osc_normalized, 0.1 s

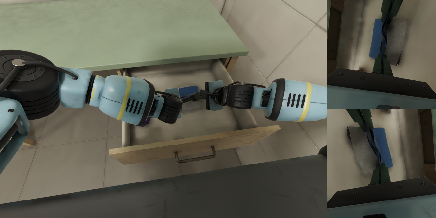R 569 -223 693, 64 29 -71, 74 0 67, 3. L 555 -118 693, 63 -30 -71, -75 -2 -66, 3. Base. Head -8 58. Camera 217 -10 1179, 52 -7 -85, -14 -99 0

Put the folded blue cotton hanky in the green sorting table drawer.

[-0.008, -0.001, -0.012, -0.005, 0.011, 0.001, 0.99, -0.008, 0.003, -0.013, 0.000, 0.009, -0.007, 0.97, 0.000, 0.000, 0.000, 0.000, 0.000]
